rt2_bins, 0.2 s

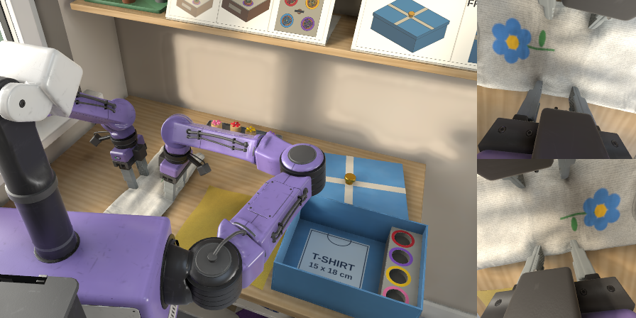R 481 -86 17, 4 13 -99, 95 -31 0, 48. L 518 27 17, -4 -13 -99, -95 30 0, 49. Base. Camera -364 -311 841, 77 4 -64, 7 -100 1

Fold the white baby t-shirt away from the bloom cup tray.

0 128 128 127 128 128 128 132 128 128 127 128 128 128 131 128 128 128
